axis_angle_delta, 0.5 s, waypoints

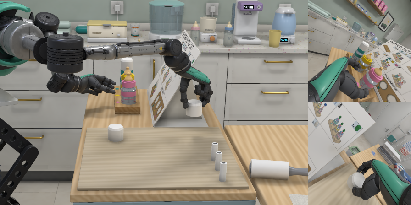R 494 -535 123, 2 -1 -100, 99 -15 2, 44, tips 15 17 124, 24 77 125, 6 76 125, -10 41 57, -22 41 52. L 419 -158 88, 80 -48 -36, -52 -85 0, 66, tips 15 -6 124, 24 -87 126, 7 -88 125, -10 -40 66, -22 -39 59. Base. Camera -542 -1703 642, 57 76 -32, 80 -59 2

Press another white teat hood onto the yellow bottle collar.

right position: -7.4 8.5 3.2; rotation: 0.07 0.32 0.95 2.6; gripper: 2.9; thumb: 0.1 1.2 -0.2; index: -0.1 -0.6 -0.1; middle: 0.0 -0.6 -0.1; ring: -0.1 0.2 -0.2; little: 0.0 0.0 0.0
left thumb: 0.0 0.0 0.0; index: 0.0 0.0 0.0; middle: 0.0 0.0 0.0; ring: 0.0 0.0 0.0; little: 0.0 0.0 -0.1
base: 0.0 0.0 0.0
